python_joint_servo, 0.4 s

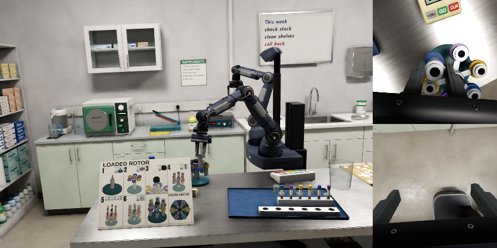R joints 43 -25 3 87 -25 92 41, 170 -494 423, 1 -28 -96, -100 -4 0, 110. L joints -7 36 -39 71 -4 58 34, 555 442 182, 13 20 -97, 83 -56 0, 31. Torso joints 589. Base. Camera 662 2105 690, -2 -98 -19, -100 3 -4
right.servo_j([0.751, -0.433, 0.044, 1.518, -0.440, 1.607, 0.708])
right.gripper.move(0.110)
left.servo_j([-0.129, 0.633, -0.687, 1.248, -0.075, 1.019, 0.595])
left.gripper.move(0.031)
torso.move(0.589)
base.move(0.000, 0.000, 0.000)

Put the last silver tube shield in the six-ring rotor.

left.servo_j([-0.102, 0.672, -0.674, 1.297, -0.062, 0.928, 0.597])
left.gripper.move(0.027)
